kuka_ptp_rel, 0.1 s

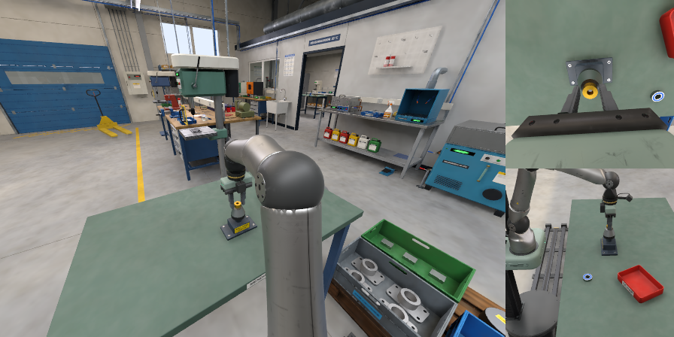R joints 28 17 15 91 -4 72 168, 520 -136 132, 0 0 -100, 0 -100 0, 37. Torso joints 407. Camera 11 103 569, 76 -46 -45, -52 -85 0

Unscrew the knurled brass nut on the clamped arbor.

PTP_REL {A1 0.99, A2 0.22, A3 1.11, A4 -0.19, A5 -0.25, A6 0.36, A7 -9.19}
GRIP(0.0)
